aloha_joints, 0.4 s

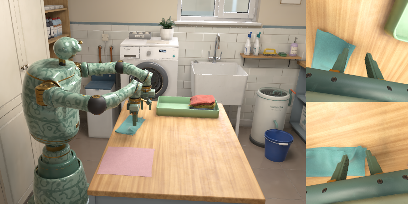R joints 100 27 -87 90 126 -112 -78, 537 -111 77, 0 1 -100, -3 -100 -1, 40. L joints 104 21 -92 75 127 -107 -3, 585 106 79, 1 -1 -100, 100 -3 1, 40. Torso joints 259. Base. Camera 703 -1603 778, -4 93 -36, 100 5 1
[1.808, 0.362, -1.611, 1.311, 2.214, -1.875, -0.055, 0.36, 1.749, 0.468, -1.522, 1.576, 2.198, -1.962, -1.367, 0.37, 0.259, 0.000, 0.000, 0.000]

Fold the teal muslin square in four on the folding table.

[1.803, 0.355, -1.604, 1.303, 2.211, -1.881, -0.088, 0.34, 1.756, 0.474, -1.534, 1.592, 2.189, -1.945, -1.304, 0.34, 0.259, 0.000, 0.000, 0.000]
